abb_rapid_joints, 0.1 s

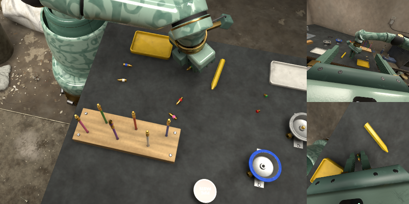R joints 107 -9 -110 42 139 -82 159, 624 74 14, 1 21 -98, 100 1 1, 18. L joints -5 60 36 139 119 -45 172, 453 257 241, 66 -74 -10, -74 -67 6, 110. Torso joints 204. Camera 861 -238 627, -32 24 -92, 60 80 0
T_ROB_R: MoveAbsJ [107.3,-9.1,-110.0,41.7,139.3,-82.1,159.1], vmax, fine, tool0;
T_ROB_R: g_MoveTo 18.4;
T_ROB_L: MoveAbsJ [-4.6,60.4,36.3,138.8,118.9,-44.9,172.3], vmax, fine, tool0;
T_ROB_L: g_MoveTo 110.0;
Set_torso [204.0];

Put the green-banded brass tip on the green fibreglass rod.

T_ROB_R: MoveAbsJ [107.0,-9.3,-110.1,41.4,139.1,-82.0,158.8], vmax, fine, tool0;
T_ROB_R: g_MoveTo 18.3;
T_ROB_L: MoveAbsJ [-4.5,60.5,36.2,138.7,118.9,-44.9,172.3], vmax, fine, tool0;
